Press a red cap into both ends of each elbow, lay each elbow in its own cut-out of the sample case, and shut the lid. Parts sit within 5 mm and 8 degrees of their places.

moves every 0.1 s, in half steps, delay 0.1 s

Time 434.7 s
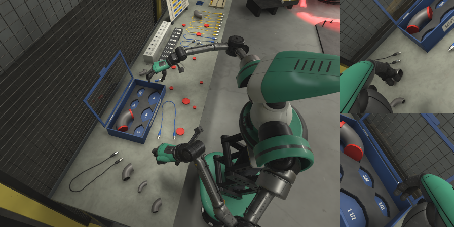C553 R483722486475597502407477470066t515506624i524587625m506587625r490541566l479540559e599682511 L500707344500600500589500455071t515496624i524411625m506410625r490460566l479461560e562703273

R560498610502476482500
R560500608502474482500
R560500608502474482500
R560502608502476482500
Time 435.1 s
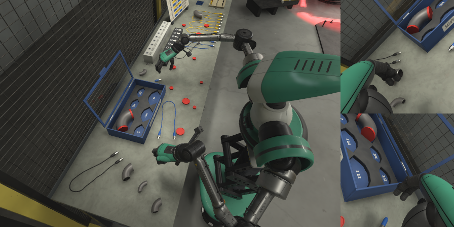C553 R497722508487599500413489452066t515506624i524587625m506587625r490541566l479540559e605676512 L500707344500600500589500455071t515496624i524411625m506410625r490460566l479461560e562703273

R560502606502476482500
R552502590502478484500
R538502566502484486500
R522502540502492490500t500501500
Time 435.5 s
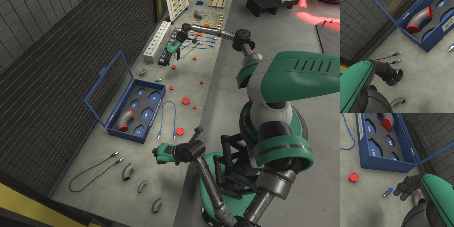C553 R507722525497600500420497440066t515506624i524587625m506587625r490541566l479540559e604677512 L500707344500600500589500455071t515496624i524411625m506410625r490460566l479461560e562703273

R510500518
R504500504500500498500
hold
hold
hold
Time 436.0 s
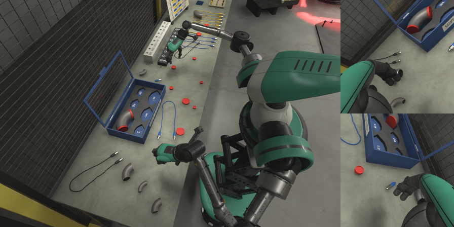C553 R510722529500600500421500438065t515507624i524587625m506587625r490541566l479540559e601679512 L500707344500600500589500455071t515496624i524411625m506410625r490460566l479461560e562703273

hold
R498502502
hold
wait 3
B499498500
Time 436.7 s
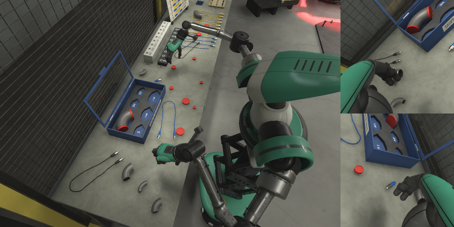C553 R509722529500600500421500438065t515507624i524587625m506587625r490541566l479540559e601680512 L500707344500600500589500455071t515496624i524411625m506410625r490460566l479461560e562703273

B498494500
B498490500
B497487500
B495484500
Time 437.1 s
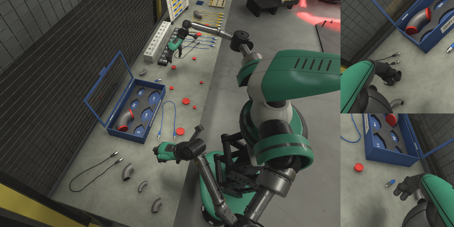C553 R510722532500600500421500438065t515507624i524587625m506587625r490541566l479540559e602680515 L501707348500600500589500455071t515496624i524411625m506410625r490460566l479461560e563703277

B494481500
B494477500
B494474500
B493472500
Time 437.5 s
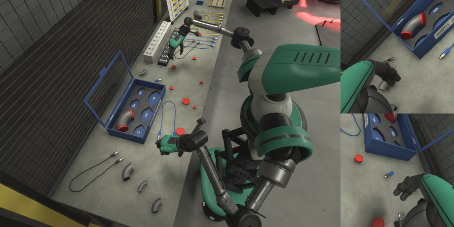C553 R513722542500600500421500438065t515507624i524587625m506587625r490541566l479540559e605680525 L504707357500600500589500455071t515496624i524411625m506410625r490460566l479461560e566703287

B491469500
B490466500
B490463500
B490461500
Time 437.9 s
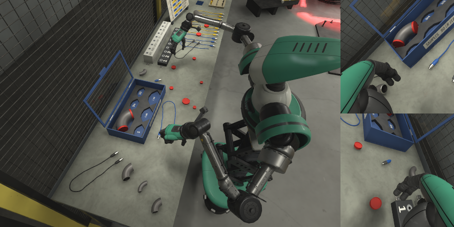C553 R518722556500600500421500438065t515507624i524587625m506587625r490541566l479540559e609680539 L508707371500600500589500455071t515496624i524411625m506410625r490460566l479461560e570703301

B489458500
B488456499
B488455500
B488453500
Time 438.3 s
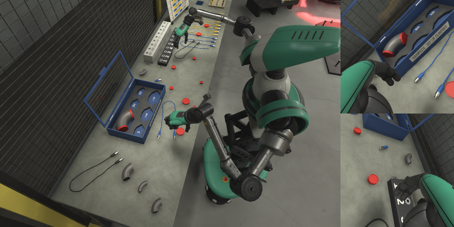C553 R523722575500600500421500438065t515507624i524587625m506587625r490541566l479540559e615680557 L514707390500600500589500455071t515496624i524411625m506410625r490460566l479461560e576703319

B487451500
B486450500
B486449500
B486447499
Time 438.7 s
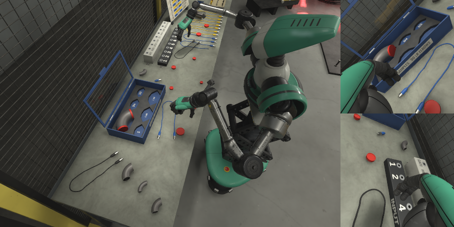C553 R530722596500600500421500438065t515507624i524587625m506587625r490541566l479540559e621680579 L520707411500600500589500455071t515496624i524411625m506410625r490460566l479461560e582703340

B485446499
B485446500
B485445500
B485445500
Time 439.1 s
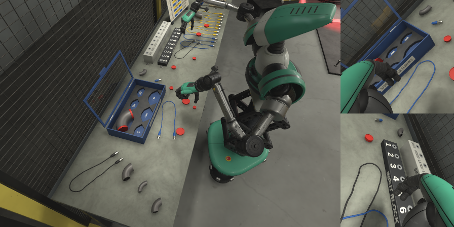C553 R536722616500600500421500438065t515507624i524587625m506587625r490541566l479540559e627680596 L526707432500600500589500455071t515496624i524411625m506410625r490460566l479461560e587703358

B485445500
B486445500
B486446499
B485447499
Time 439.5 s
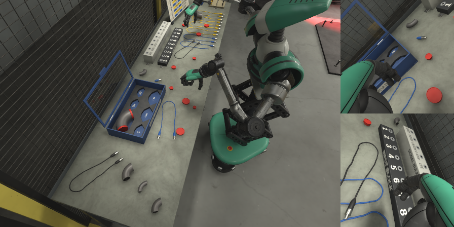C553 R543722640500600500421500439065t515507624i524587625m506587625r490541566l479540559e634680619 L533707455500600500589500455071t515496624i524411625m506410625r490460566l479461560e594703381

B485447500
B486447500
B487449500
B487451500
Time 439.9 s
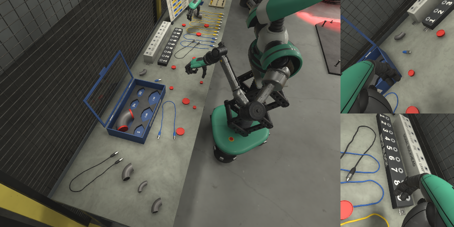C553 R551722662500600500421500439065t515507624i524587625m506587625r490541566l479540559e641680642 L540707478500600500589500454071t515496624i524411625m506410625r490460566l479461560e601703404

B487452500
B487454500
B488456500
B489458499
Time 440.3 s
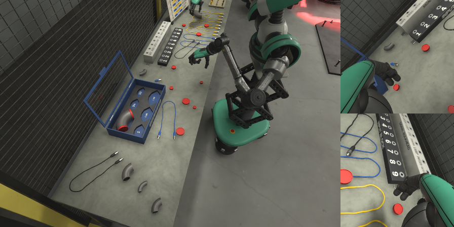C553 R556722682500600500421500439065t515507624i524587625m506587625r490541566l479540559e647680662 L546707498500600500589500455071t515496624i524411625m506410625r490460566l479461560e608703424

B489460499
B490462500
B491465500
B491468500
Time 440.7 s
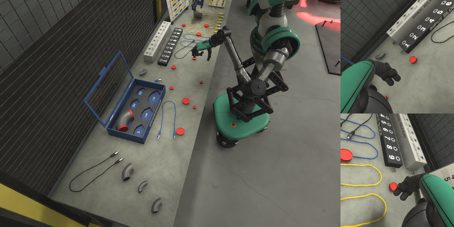C553 R562722699500600500421500439065t515507624i524587625m506587625r490541566l479540559e653680680 L551707515500600500589500454071t515496624i524411625m506410625r490460566l479461560e613703442

B492471500
B493473500
B494476500
B494479500
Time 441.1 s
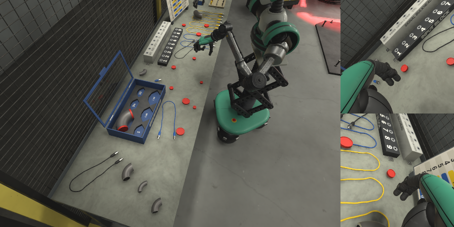C553 R566722713500600500421500439065t515507624i524587625m506587625r490541566l479540559e657680695 L556707528500600500589500454071t515496624i524411625m506410625r490460566l479461560e617703457

B495483500
B496486500
B497489500
B498492500
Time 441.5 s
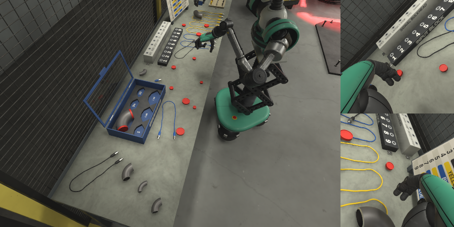C553 R568722719500600500421500439065t515507624i524587625m506587625r490541566l479540559e659680701 L558707534500600500589500454071t515496624i524411625m506410625r490460566l479461560e619703463

hold
hold
hold
hold
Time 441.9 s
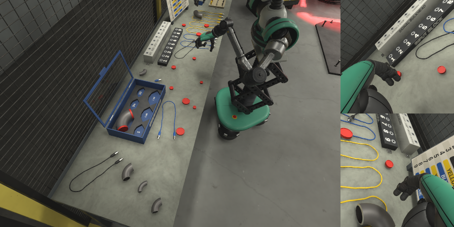C553 R568722720500600500421500439065t515507624i524587625m506587625r490541566l479540559e660680702 L558707535500600500589500454071t515496624i524411625m506410625r490460566l479461560e619703464

hold
hold
R498512500t500501500i500499500
R494526496t500511500i500494500m500495499r500500499l500500499
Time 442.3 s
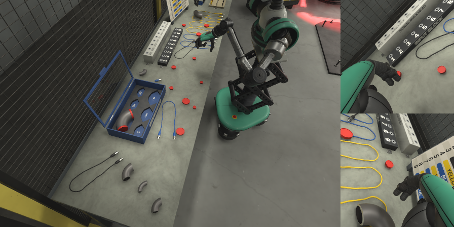C553 R568723720500600500421500439065t515507624i524587625m506587625r490541566l479540559e660680702 L558707535500600500589500454071t515496624i524411625m506410625r490460566l479461560e619703464

R490544494t500502500i500498500m501498500r500500501l500499500
R490556496t500511499i500494500m500494499r500500499
R492556498t500497500i500501500m500500501r500500501
R496550498i500501500m500501500
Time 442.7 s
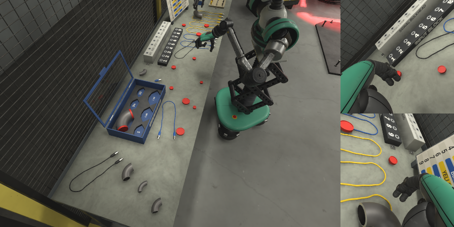C553 R566733719500600500421500439052t515515624i524582625m506582625r490540565l479539559e658682702 L558707535500600500589500454071t515496624i524411625m506410625r490460566l479461560e619703464

R498542498
R500538500
R500534500
R500532500
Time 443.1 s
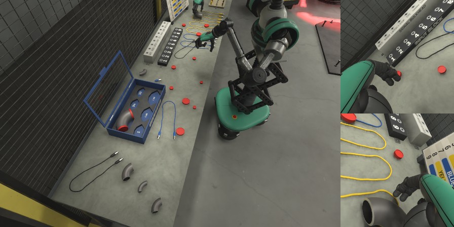C553 R565743719500600500421500439059t515510625i524584625m506584625r490540566l479539559e657685701 L558707535500600500589500454071t515496624i524411625m506410625r490460566l479461560e619703464

R500526500
R502516500
R502506500
hold
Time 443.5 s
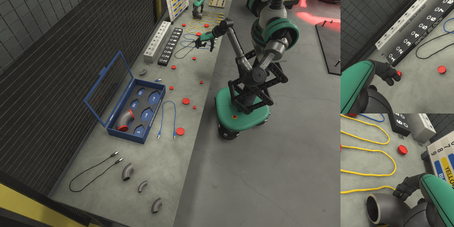C553 R566747719500600500421500439059t515510625i524584625m506584625r490540566l479539559e656686701 L558707535500600500589500454071t515496624i524411625m506410625r490460566l479461560e619703464

R500500500
hold
Rt500503500i500497500m500497500
Rt500505500i500495500m500495500
R498498498i500495500
Rt500504500i500495500m500495500
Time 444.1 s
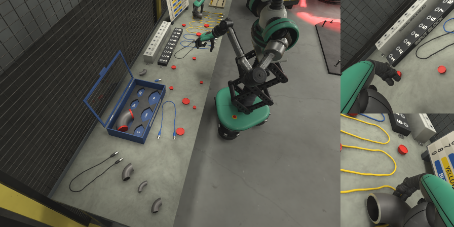C553 R565747719500600500421500439052t515513625i524580625m506581625r490540566l479539559e656686701 L558707535500600500589500454071t515496624i524411625m506410625r490460566l479461560e619703464

Rt500504500i500495500m500495500
Rt500504500i500495500m500495500
Rt500504500i500501500m500501500
Rt500506499i500497499m500497499
Rt501521495i499489498m500490497r500500497l500501498
Rt503534490i498481496m500482495l501500497
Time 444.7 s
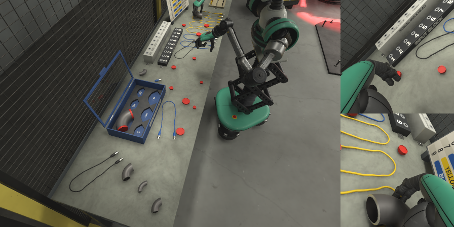C553 R565747719500600500421500439043t515518624i524576625m506577625r490540566l479539559e656687701 L558707535500600500589500454071t515496624i524411625m506410625r490460566l479461560e619703464

Rt504537487i498479495m499480494r500500497l501500497
Rt504538487i498478495m499479494r500500497l501501498
Rr500500497l501500498
Rt504538486i497479495r500500497l500500498
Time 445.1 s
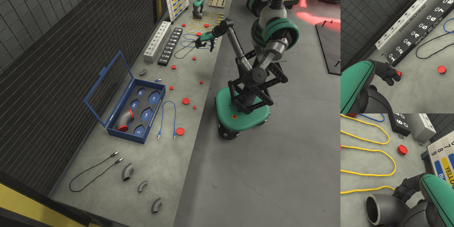C553 R565747719500600500421500439040t515520624i525574625m506575625r490540562l479540556e656687701 L558707535500600500589500454071t515496624i524411625m506410625r490460566l479461560e619703464

Rr500500497l500500498
hold
Rr500501497l500501498
hold
hold
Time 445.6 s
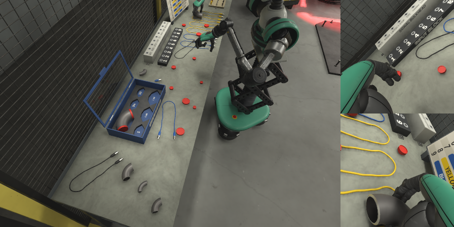C553 R565747719500600500421500439040t515520624i524574625m506575625r491540558l479540553e656687701 L558707535500600500589500454071t515496624i524411625m506410625r490460566l479461560e619703464

R502498500r499501499l500501499
hold
hold
R502486500r500501499l500501499 L502506514500506500500t500498500i500504500m500503500
R502472500 L506512534500516500500t500495500i500506500m500505500
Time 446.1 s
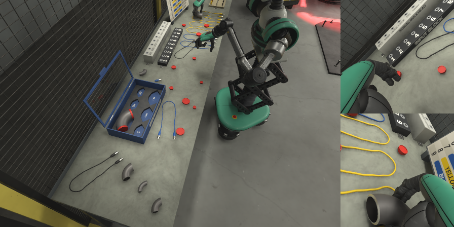C553 R565747719500600500421500439040t515520624i524574625m506575625r490542557l478541551e656686701 L558707535500600500589500454071t515496624i524411625m506410625r490460566l479461560e619703464

R500448500 L510522560500528500500m500505500
R500430494 L512530578500536500500t500499500i500501500m501500500
R498424476500502500500 L512536590500540500500t500492500i500505500m500504500l500500499
R498430454500504500500 L514536592500542500500t500499500i500501500m500502500l500501500
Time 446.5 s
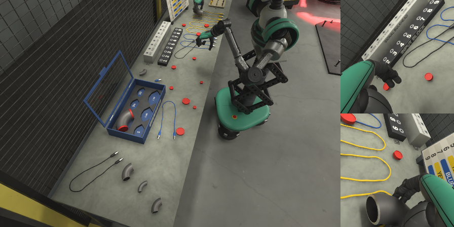C553 R566737718500600500421500439040t515520624i524574625m506575625r490542556l478542551e658683702 L559711547500600500579500439061t515492624i524416625m506415625r490460566l479461560e615706470

R498442424500506500500 L516536592500544500500t500492500i500504500m500505500l500500499
R500454398500506500500 L514536592502544500500t500502500i500498500m500499500l500500501
R500464384498508500500 L514536592502542500500m500499500
R498468382498508500500 L514532586502538500500
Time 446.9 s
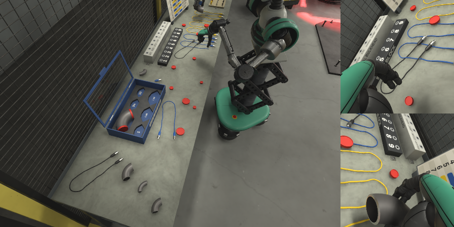C553 R565725700500600501418501442040t515520624i524574625m506575625r490542556l478542551e665673702 L563720569500600499552499415055t515487625i524418625m506417625r490460566l479461559e607712484

R498470382498508500500 L510524566500530502500
R496470382498508502500 L506518544500520502500
R498468380500508502500 L504508522502510500500
R498468380500508500500
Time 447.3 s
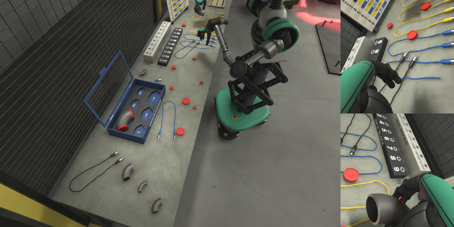C553 R564719675500600500415500448040t515520624i524574625m506575625r490542556l478542551e665673702 L565725582500600499534499406058t515490625i524417625m506417625r490460566l479461560e604714492

R498468380498510500500
R496468382498510500500 L500500498
R496468382498508500500e426568486
R496468382498508500500
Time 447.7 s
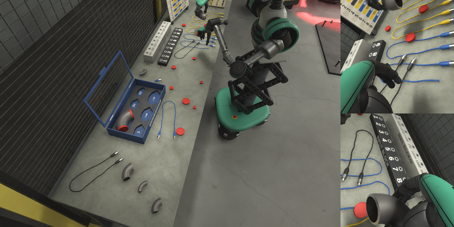C553 R563714653500600500412501453040t515520624i524574625m506575625r490542556l478542551e657682702 L565725583500600500534500406058t515490625i524417625m506417625r490460566l479461560e604714492

R498468382498508502500
R500472388500508500500
R500476414500506500500
R500482442500504500500
